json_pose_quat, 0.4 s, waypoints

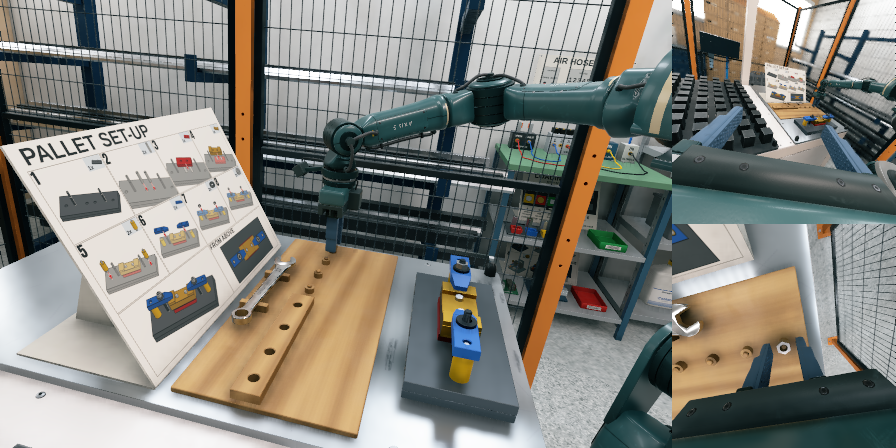R 369 -601 31, 0 0 -100, -66 -75 1, 33. L 439 278 287, 31 -95 -7, -95 -31 3, 110. Base. Camera 751 78 376, -46 -81 -37, -88 46 8
{"right": {"position": [0.369, -0.601, 0.031], "rotation": [0.003, 0.935, -0.354, 0.000], "gripper": 0.033}, "left": {"position": [0.439, 0.278, 0.287], "rotation": [0.408, 0.598, -0.421, 0.547], "gripper": 0.110}, "base": [0.000, 0.000, 0.000]}

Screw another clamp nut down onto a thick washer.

{"right": {"position": [0.369, -0.601, 0.032], "gripper": 0.009}}
